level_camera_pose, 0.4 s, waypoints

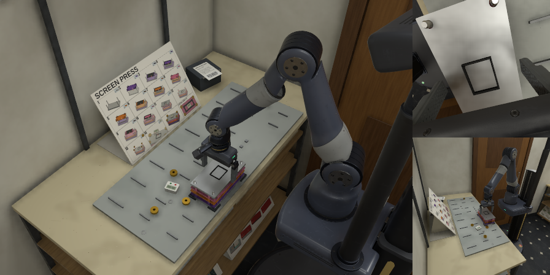R 36 1059 902, 1 100 0, -80 0 60, 108. Base. Camera 1153, 0 71 71, 100 1 0
R509765475501600500420500560108 B500500500

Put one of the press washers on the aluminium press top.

R498756471501600500420500560068
